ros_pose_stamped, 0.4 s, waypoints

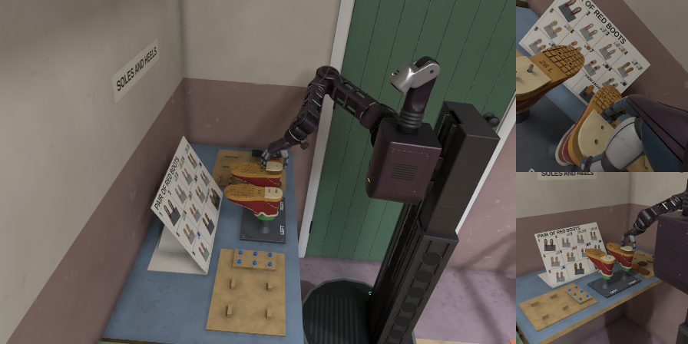R 446 -93 961, -1 -2 -100, 99 14 -1, 57, tips 13 7 105, 19 78 107, 5 76 105, -9 36 47, -19 35 43. Base. Camera 350 1012 1676, 12 -82 -56, -98 -18 6
pose: {position: {x: 0.4456, y: -0.0932, z: 0.9614}, orientation: {x: 0.655, y: 0.756, z: -0.011, w: 0.002}}
gripper: {position: 0.0572}
thumb: {thumb_x: 0.0130, thumb_y: 0.0071, thumb_z: 0.1046}
index: {index_x: 0.0187, index_y: 0.0780, index_z: 0.1065}
middle: {middle_x: 0.0051, middle_y: 0.0759, middle_z: 0.1054}
ring: {ring_x: -0.0088, ring_y: 0.0357, ring_z: 0.0466}
little: {little_x: -0.0186, little_y: 0.0354, little_z: 0.0425}
base: {forward: 0.0000, left: 0.0000, turn_left: 0.000}

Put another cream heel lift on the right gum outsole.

pose: {position: {x: 0.4452, y: -0.0936, z: 0.9569}, orientation: {x: 0.654, y: 0.756, z: -0.011, w: 0.002}}
gripper: {position: 0.0422}
thumb: {thumb_x: 0.0125, thumb_y: 0.0213, thumb_z: 0.1036}
index: {index_x: 0.0185, index_y: 0.0770, index_z: 0.1066}
middle: {middle_x: 0.0052, middle_y: 0.0633, middle_z: 0.1036}
ring: {ring_x: -0.0090, ring_y: 0.0358, ring_z: 0.0463}
little: {little_x: -0.0181, little_y: 0.0350, little_z: 0.0426}
base: {forward: -0.0001, left: -0.0001, turn_left: 0.000}
